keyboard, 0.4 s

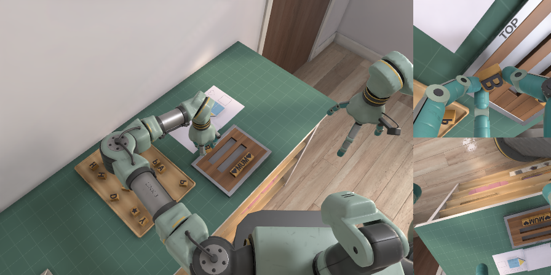R 421 739 499, 0 100 0, -100 0 1, 142, tips 0 -82 147, 71 41 147, -71 41 147. L -3 974 577, 5 100 -5, 89 -2 46, 19, tips 0 34 147, 7 -5 147, -8 -5 147. Base. Camera 1046, 1 84 54, 100 -1 0

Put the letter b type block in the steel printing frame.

R> d1 L> d80 f6 w31 i2 e40 l4 x15
